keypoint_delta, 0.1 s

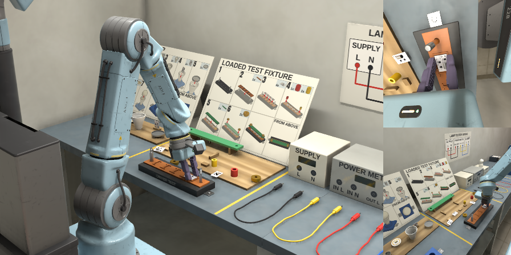R -14 694 1365, 23 95 -22, -69 0 -72, 22. Camera 736, 0 37 93, 100 1 0

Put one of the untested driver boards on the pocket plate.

R500500500507500508493500493
